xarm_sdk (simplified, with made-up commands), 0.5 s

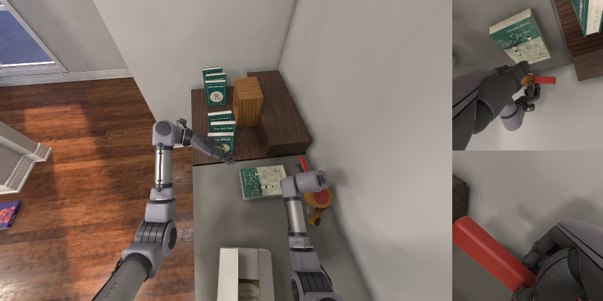R 535 -388 93, 23 1 -97, 25 -97 5, 15, tips 14 27 124, 21 58 126, 5 57 126, -12 41 57, -27 39 52. L 608 -9 335, 24 -93 27, 36 34 87, 30, tips 56 -104 74, 30 -143 97, 5 -154 102, -20 -144 98, -44 -123 85. Base. Head 0 58. Camera 229 0 837, 53 0 -85, 0 -100 0
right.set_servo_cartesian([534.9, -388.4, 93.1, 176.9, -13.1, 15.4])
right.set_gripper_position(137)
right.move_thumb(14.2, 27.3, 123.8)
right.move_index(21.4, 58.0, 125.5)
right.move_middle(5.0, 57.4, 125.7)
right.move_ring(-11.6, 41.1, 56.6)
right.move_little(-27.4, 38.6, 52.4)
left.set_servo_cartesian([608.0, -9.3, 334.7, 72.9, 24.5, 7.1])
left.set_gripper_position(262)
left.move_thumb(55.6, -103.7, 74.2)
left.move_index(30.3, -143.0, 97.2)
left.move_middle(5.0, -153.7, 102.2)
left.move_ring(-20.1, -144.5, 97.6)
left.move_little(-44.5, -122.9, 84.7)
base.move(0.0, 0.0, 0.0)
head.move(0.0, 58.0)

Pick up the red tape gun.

right.set_servo_cartesian([492.6, -397.2, 147.6, 174.7, -32.9, 15.8])
right.set_gripper_position(4)
right.move_thumb(19.8, 66.9, 105.3)
right.move_index(19.4, 35.4, 115.1)
right.move_middle(5.0, 37.4, 113.9)
right.move_ring(-11.6, 42.6, 55.3)
right.move_little(-27.5, 40.0, 50.9)
left.set_servo_cartesian([608.1, -9.5, 334.8, 72.8, 24.5, 7.2])
left.move_index(30.4, -142.9, 97.3)
left.move_middle(5.0, -153.8, 102.3)
left.move_ring(-20.1, -144.8, 97.5)
left.move_little(-44.2, -123.9, 84.0)
head.move(0.2, 58.0)
